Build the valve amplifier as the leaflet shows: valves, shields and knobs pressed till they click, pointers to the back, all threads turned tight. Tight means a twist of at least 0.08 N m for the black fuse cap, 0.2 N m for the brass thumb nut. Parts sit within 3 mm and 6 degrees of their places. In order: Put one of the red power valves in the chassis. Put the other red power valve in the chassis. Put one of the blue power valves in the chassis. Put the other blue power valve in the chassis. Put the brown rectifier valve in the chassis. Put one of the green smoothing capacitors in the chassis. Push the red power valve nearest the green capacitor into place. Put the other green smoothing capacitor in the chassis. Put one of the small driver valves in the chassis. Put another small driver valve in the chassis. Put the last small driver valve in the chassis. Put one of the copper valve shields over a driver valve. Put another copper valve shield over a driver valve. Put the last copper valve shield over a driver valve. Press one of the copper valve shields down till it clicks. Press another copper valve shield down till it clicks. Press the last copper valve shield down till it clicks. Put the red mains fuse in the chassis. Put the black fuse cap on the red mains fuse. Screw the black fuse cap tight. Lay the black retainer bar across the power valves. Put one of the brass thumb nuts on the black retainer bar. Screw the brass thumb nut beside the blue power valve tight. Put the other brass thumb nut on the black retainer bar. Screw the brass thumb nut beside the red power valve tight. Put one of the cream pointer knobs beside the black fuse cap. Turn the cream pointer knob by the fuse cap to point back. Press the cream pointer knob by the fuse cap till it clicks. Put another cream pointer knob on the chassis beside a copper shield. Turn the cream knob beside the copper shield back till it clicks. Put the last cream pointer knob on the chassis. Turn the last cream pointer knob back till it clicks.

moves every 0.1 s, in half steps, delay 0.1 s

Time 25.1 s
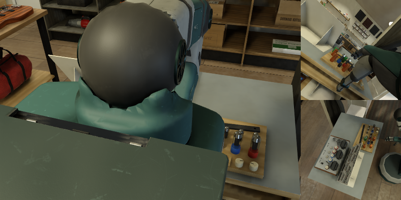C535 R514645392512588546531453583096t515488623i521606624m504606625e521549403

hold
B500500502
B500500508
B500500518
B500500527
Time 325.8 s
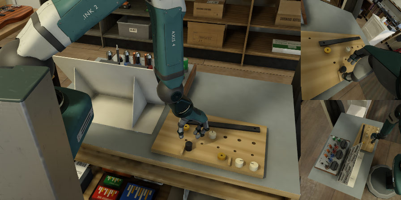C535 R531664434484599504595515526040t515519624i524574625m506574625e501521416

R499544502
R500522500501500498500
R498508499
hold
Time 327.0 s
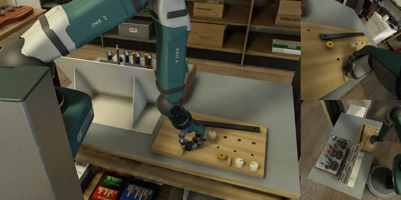C535 R531674434484599504595514526019t515531624i524564625m506565625e506530418

Rt501515495i499491497m500491497
hold
hold
R500484500
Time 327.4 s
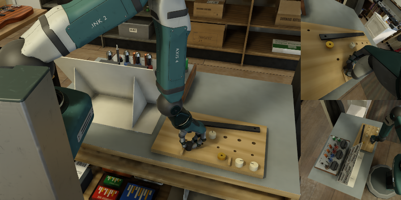C535 R531674434484599504595514526017t516532623i524563625m507564625e506530418

R499462502
R496432509500496500500
R492410518500494500500
R485400533500490500500
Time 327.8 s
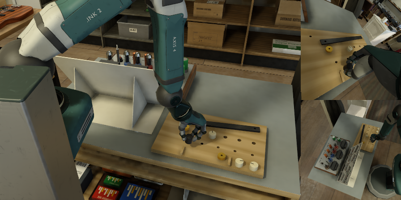C535 R531664436484599504595514528017t516532623i524563625m507564625e502523417

R481402546499486502500
R477410564499482502500
R473420576499480502500
R473432587499478502500
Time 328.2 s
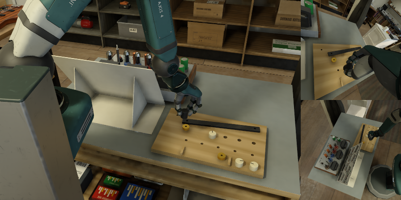C535 R527643446484599502591514538017t516532623i524563625m507564625e487506416

R473440596500478500500
R474450603502478501500
R474458607502478501500
R475464610500478500500
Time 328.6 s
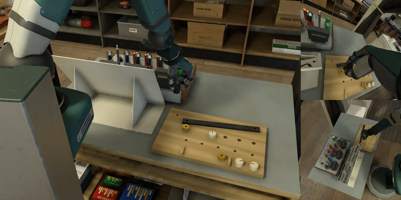C535 R522631466483599499584515552017t516532623i524563625m507564625e476499419

R474468612500478500500
R472474613500480500500
R470478612502480501500
R466482610502480501500
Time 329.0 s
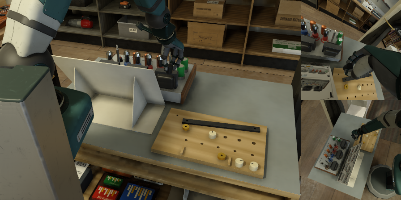C535 R517625488484599496574515565017t516532623i524563625m507564625e470500426

R463484608502482501500
R456488608502482501500
R451490605500480500500
R446490603501480498500
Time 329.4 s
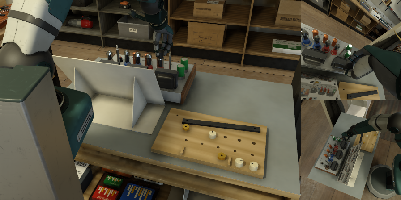C535 R509622511484599494564515575017t516532623i524563625m507564625e467504435

R441492598503482499500
R436492596502484501500
R432492594502482501500
R428494592502482501500t500514496
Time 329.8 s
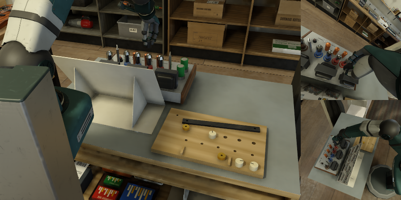C535 R497620532485599492554515583017t516532623i524563625m507564625e463510445

R427494590502484501500
R428494588502484501500
R428496588503484499500
R429498591502484501500
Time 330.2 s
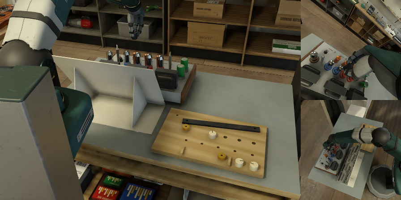C535 R482619551486599490543515589017t515531624i524563625m507564625e457519454

R430498593500486500500
R435502593502488501500
R443506590502490501500
R457512573502492501500
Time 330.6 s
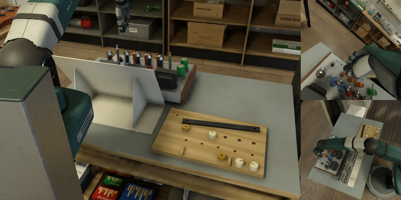C535 R468619570487598488534515593017t515531624i524563625m507564625e452534464

R473516549503494499500
R486510525
R496504509
R499500502
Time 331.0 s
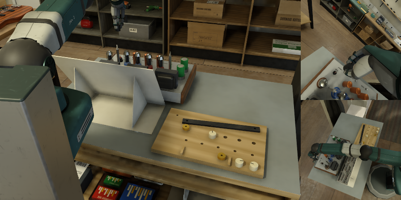C535 R463622579488599488530515594017t515531624i524563625m507564625e449553470

hold
hold
R500504500
R500514500e500516500
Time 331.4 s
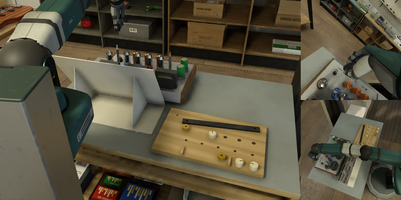C535 R463622579488599489530514594017t515531624i524563625m507564625e449553470

R500528500e500530500
R500540500e500542500
R500550500e500548500
R500560500e499554502
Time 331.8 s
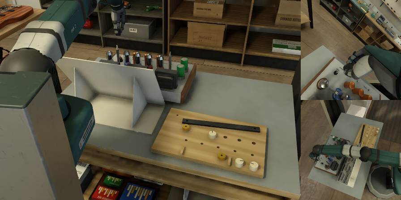C535 R463629579488599489530514594017t515531624i524563625m507564625e449559470

R500552500e500550500
R500544500e500546500
R500542500e500544500
R500544500e500544500
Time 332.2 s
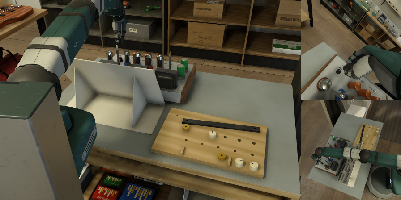C535 R463640579488599489530515594017t515531624i524563625m507564625e449569470

R500544500e500544500
R500544500e500546500
R500538500e500542500
R500526500e500534500
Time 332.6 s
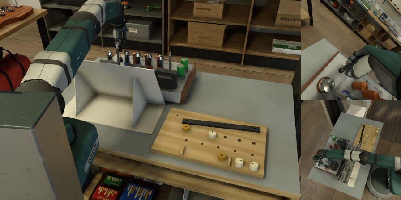C535 R463650579488599489530514594017t515531624i524563625m507564625e449579470

R500510500
R501502498
hold
hold
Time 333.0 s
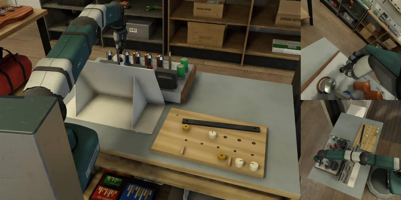C535 R463651579488599489530514594017t515531624i524563625m507564625e449583470

hold
R500518500
R498532499
R498536499
R500528500
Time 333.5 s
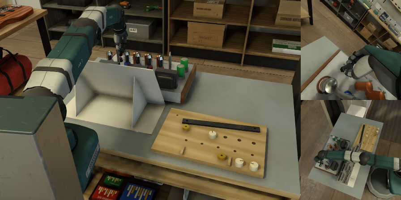C535 R463655579488599489530514594017t515531624i524563625m507564625e449585470

R500518500
R500514500t501515495i499493498m499491496
R500514500
hold
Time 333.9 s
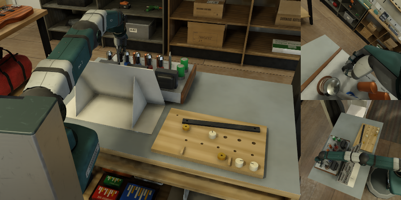C535 R463658579488599489530514594017t515530624i524562624m507563624e449587471

Rt501517495i499495499m500493498
hold
hold
R500510500
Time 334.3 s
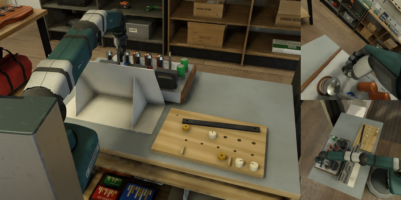C535 R463658579488599490530514594017t515530624i524561624m506563624e449586471

R502508501
R499508502
R497508501
R496508498
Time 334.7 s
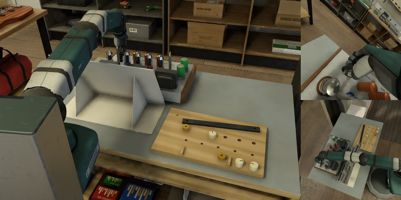C535 R463658579488599489530514594017t515530624i524561625m506563624e449587471

R497508496
R495508496
R496508494
R498508495
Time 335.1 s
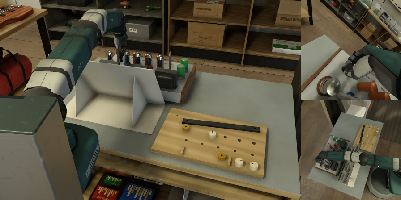C535 R463658579488599490530514594017t515530624i524562625m506563625e449586471

R502510496
hold
R503508499
R504510500
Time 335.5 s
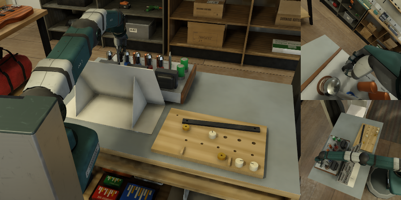C535 R463658579488599490530513594017t515531624i524563625m507564625e449585471

R504510502
hold
R499510502
R498506499
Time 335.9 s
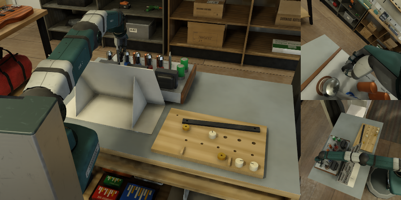C535 R463659579488599489530514594017t515531624i525563625m507564625e449587471

R499504497
R499506497
hold
hold
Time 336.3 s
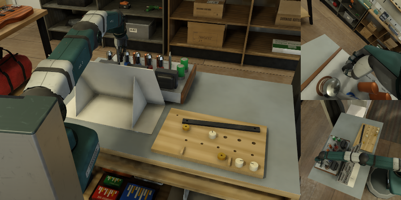C535 R463659579488599489530514594017t515531624i524562625m506563625e449587471

Rt500512497i499495499m500494498
Rt500504499i500498499m500498499
Rt500499500i500501500m500501500
Rt500497500i500503500m500503500
R499504497t500497500i500503500m500504500
Ri500502500
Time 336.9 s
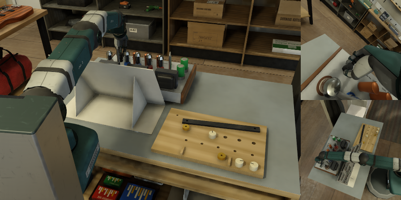C535 R463660579488599489530514594022t515528624i525565625m506566625e449587471

Rm500501500
R498500499
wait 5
R502500501
hold
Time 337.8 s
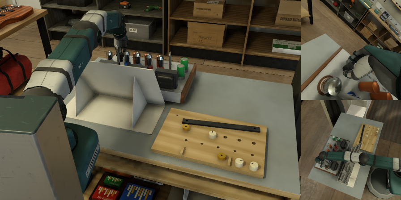C535 R463660579488599489530514594025t515527624i525566625m507568625e449587471

R503500499i500501500
Rt500499500i499501500
Ri499501500
R500500500
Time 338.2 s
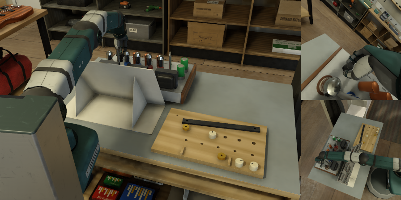C535 R463660579488599489530514594026t515527624i525567625m507568625e449587471

R500498500504496497500
R500496500507490494500m500501500
R498494499511484490500i500501500
R496494498515482487500t500499500
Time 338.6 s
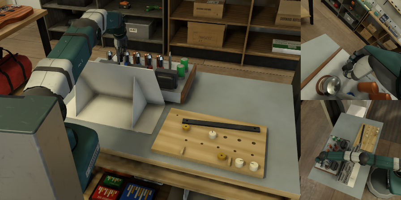C535 R463659579490599491527511595027t515526624i524567625m507568625e449584470

R496494498512484488500
R496494498509488491500
R481498502505490494500
R467500505503492499500
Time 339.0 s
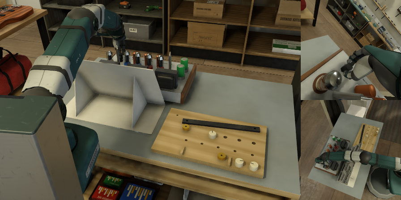C535 R463658579499600498518502598028t515525624i524568625m507569625e448575469

R475500502
R494500493500500500500
R504500486
R506498483500502500500
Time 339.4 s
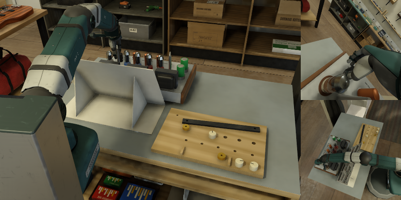C535 R458658579500600500514500599028t515525624i524568625m507569625e446573468

R510500487m500498500
R519500493
R522502495497504501500m499493499
R522502495499504502500m499491498
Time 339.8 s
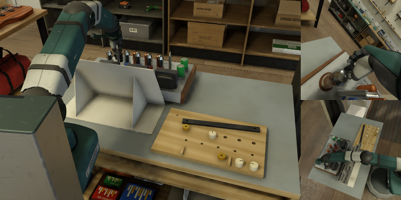C535 R460658577501600501514499599031t515525624i524568625m507574627e447571468

R520502494500504500500m499490498
R521502492i499497500m499491498
R520502490m499493498
R518502489499504502500i498493499
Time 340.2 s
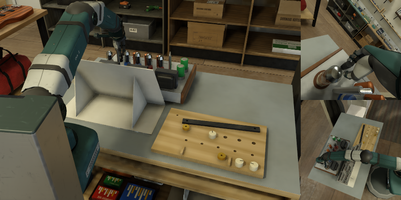C535 R464658577501600501517499599030t515525624i525574626m506567625e449571467

R519502493i498491498m500502500
R515502505i499489498m501504501
R508502530m501504501
R504502548i500494499
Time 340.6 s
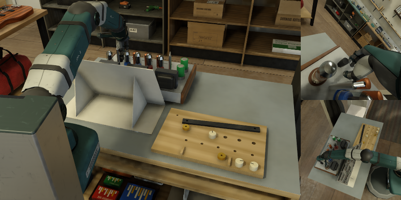C535 R468658576500600500519500598027t515525624i523568625m506566625e450571467

R498502537500498500500i500501500
R491500514i500504501
R483496494
R475500486500496500500
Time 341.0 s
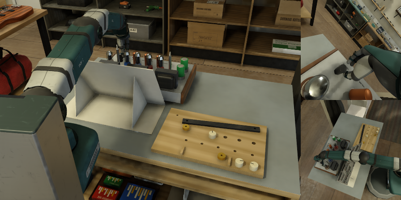C535 R467658583500600500518500598028t514524624i523566625m507568625e450583470

R468500492
R469498505500496500500t505502500
R476498522t506504500
R486500526500498500500t505506500
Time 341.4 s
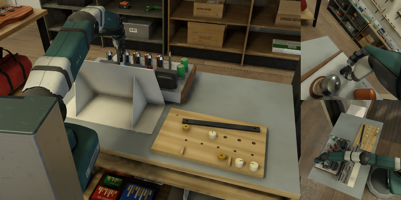C535 R462658582500600500515500599032t513521624i523567625m507568625e448579470

R489500495t502508500
R492500461t500508499
R495496454t498503499
R501500470t498499500
